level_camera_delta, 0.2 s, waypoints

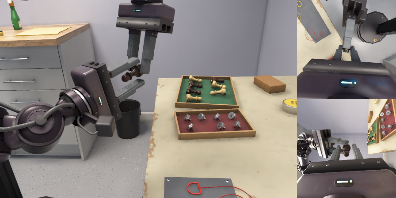R -36 158 461, 69 -16 71, 15 99 7, 38. L -28 149 475, -19 95 -24, -78 0 63, 26. Camera 350, -2 43 90, 100 5 0

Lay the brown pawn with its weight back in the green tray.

R492502491501499500500 L506499506500500500474
